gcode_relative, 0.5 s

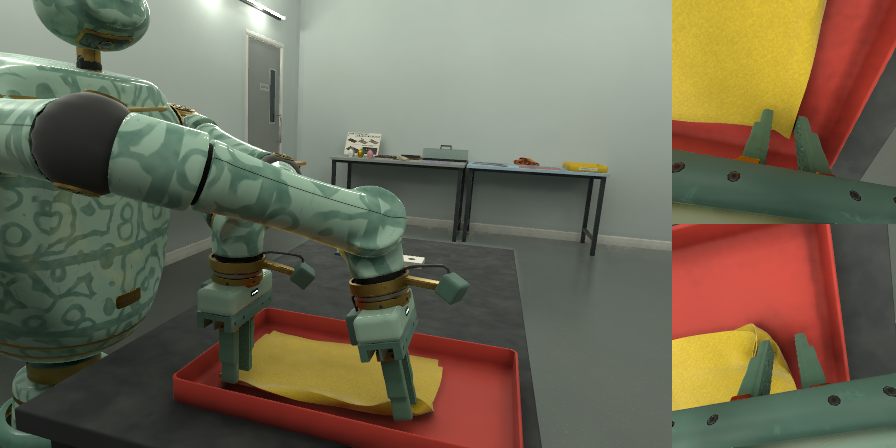R 673 -150 35, 26 -2 -96, 1 -100 2, 25. L 450 -142 30, 0 0 -100, -1 -100 0, 25. Base. Camera 743 -668 347, -29 94 -20, 95 31 4

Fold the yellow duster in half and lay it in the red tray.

T1 G91 G1 X-8.1 Y23.5 Z89.1
T2 G91 G1 X-8.3 Y23.6 Z88.9
